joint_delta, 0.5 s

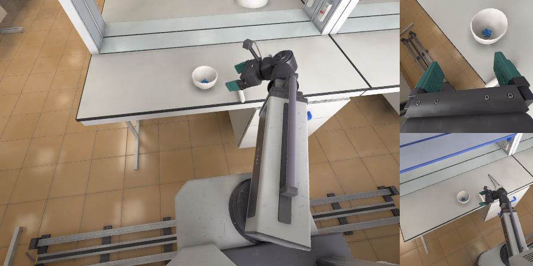R joints 22 7 24 52 -83 96, 525 -42 178, 42 67 -61, 85 -53 0, 94. Torso joints 670. Camera 20 162 683, 48 -6 -88, -13 -99 0

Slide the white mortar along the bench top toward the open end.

R500500500501500500500 T442
